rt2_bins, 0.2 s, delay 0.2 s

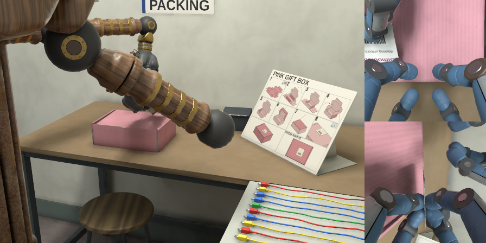R 708 -151 156, 83 -5 -56, 36 -72 60, 3, tips 0 -12 176, 11 -1 175, 1 11 176, -11 0 175. L 787 -66 168, -34 -1 -94, -69 69 24, 35, tips 0 28 179, 28 0 179, 0 -27 179, -28 0 179. Base. Camera -758 -822 626, 89 33 -32, 34 -94 -1

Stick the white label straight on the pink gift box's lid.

0 125 141 126 128 129 127 255 128 127 129 130 128 129 129 131 130 125 128 130 128 128 128 128 128 128 209 128 128 128 128 128 128 128 128 128 128 128 128 128 128 128
